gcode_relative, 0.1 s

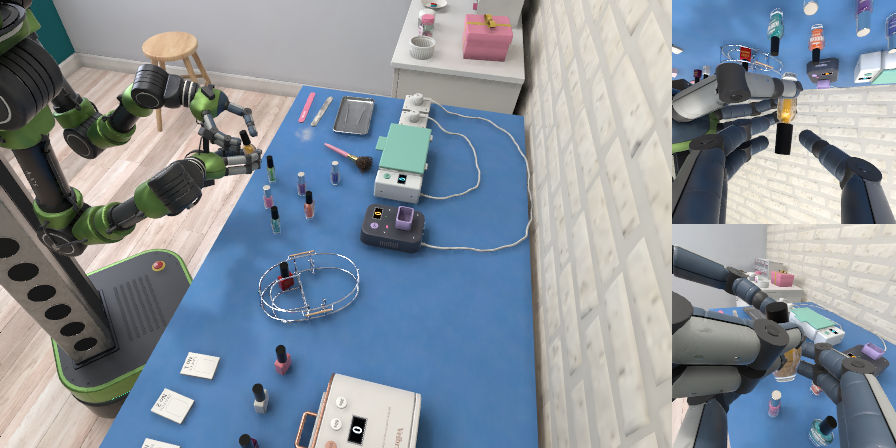R 449 -263 939, 94 20 -28, 26 -94 22, 25, tips 0 -23 144, 12 21 146, -12 19 146. L 445 -247 982, 31 -88 -36, 95 32 4, 32, tips 0 25 145, 12 -24 146, -12 -24 147. Camera 199 -1066 1609, 34 57 -74, 86 -51 0

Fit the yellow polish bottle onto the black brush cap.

T1 G91 G1 X3.6 Y-17.9 Z-2.1 A-0.9 B-1.9 C-2.9 S10.8
T2 G91 G1 X2.8 Y-16.2 Z-2.7 A2.6 B1.7 C2.6 S31.7
